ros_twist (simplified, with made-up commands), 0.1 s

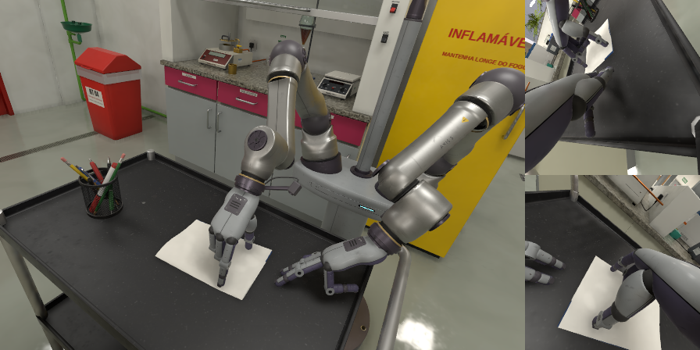R 670 -88 865, 0 1 -100, 100 5 0, 62, tips 19 -5 137, 28 111 138, 6 36 99, -11 31 88. L 597 121 840, 20 16 -97, -46 89 5, 35, tips 61 -114 82, 34 -160 103, 6 -171 110, -10 -25 88. Camera 1031 157 1340, -75 -42 -51, -54 83 11

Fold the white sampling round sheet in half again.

right_twist: {linear: {x: 0.000, y: 0.000, z: 0.000}, angular: {x: 0.00, y: 0.00, z: 0.00}}
right_gripper: {position: 0.062}
right_thumb: {thumb_x: 0.000, thumb_y: 0.000, thumb_z: 0.000}
right_index: {index_x: 0.000, index_y: 0.000, index_z: 0.000}
right_middle: {middle_x: 0.000, middle_y: 0.000, middle_z: 0.000}
right_ring: {ring_x: 0.000, ring_y: 0.000, ring_z: 0.000}
left_twist: {linear: {x: 0.000, y: 0.000, z: 0.000}, angular: {x: 0.00, y: 0.00, z: 0.00}}
left_gripper: {position: 0.034}
left_thumb: {thumb_x: 0.000, thumb_y: 0.000, thumb_z: 0.000}
left_index: {index_x: 0.000, index_y: 0.000, index_z: 0.000}
left_middle: {middle_x: 0.000, middle_y: 0.000, middle_z: 0.000}
left_ring: {ring_x: 0.000, ring_y: 0.000, ring_z: 0.000}
